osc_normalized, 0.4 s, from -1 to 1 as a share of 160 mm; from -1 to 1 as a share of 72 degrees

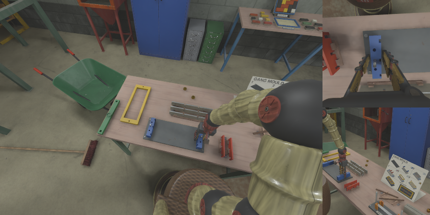R 389 47 43, -1 0 -100, -7 100 0, 43. Base. Camera 42 213 872, 51 16 -85, 30 -95 0

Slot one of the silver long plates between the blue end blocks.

[0.008, 0.000, 0.331, 0.000, 0.000, 0.000, 0.34, 0.000, 0.000, 0.000]
